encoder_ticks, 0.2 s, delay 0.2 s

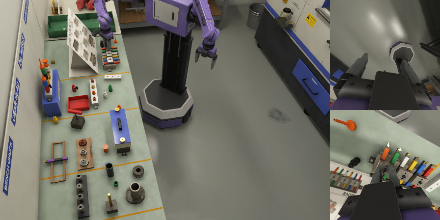R joints 58 71 117 122 -62 -114 -84, 423 -281 78, -1 0 -100, 19 98 0, 24. L joints 161 -14 -42 116 46 -72 -32, 380 431 246, 0 0 -100, 0 -100 0, 94. Torso joints 773. Base. Camera 1646 858 1351, -57 -30 -76, -52 85 6
2712,2853,3380,3431,1337,756,1095,24,3883,1893,1566,3370,2568,1231,1680,94,773,0,0,2048

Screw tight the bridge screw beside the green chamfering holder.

2653,2843,3441,3432,1330,736,353,24,3883,1893,1566,3370,2568,1230,1681,94,773,0,0,2048
